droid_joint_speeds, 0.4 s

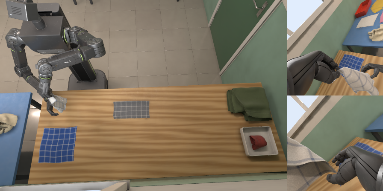R joints 15 23 -49 103 134 24 -20, 528 23 925, 44 90 -5, 90 -44 0, 33, tips 12 17 105, 18 62 106, 3 62 105, -11 63 102, -23 65 92. L joints 123 41 -97 105 95 -67 38, 512 81 1207, 0 0 -100, -87 50 0, 0, tips 13 -37 102, 18 -47 105, 4 -44 103, -10 -42 103, -23 -43 92. Torso joints 740. Base. Camera 967 634 2217, -38 2 -92, 4 100 0

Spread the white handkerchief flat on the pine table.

[0.02, -0.02, -0.01, -0.02, 0.01, 0.01, -0.01, 0.59, 0.000, 0.000, 0.000, 0.000, 0.000, 0.000, 0.000, 0.000, 0.000, 0.000, 0.000, 0.000, 0.000, 0.000, 0.000, 0.00, 0.00, 0.00, 0.00, 0.00, 0.00, 0.00, 1.00, 0.000, 0.000, 0.000, 0.000, 0.000, 0.000, 0.000, 0.000, 0.000, 0.000, 0.000, 0.000, 0.000, 0.000, 0.000, 0.000, 0.000, 0.000, 0.000]
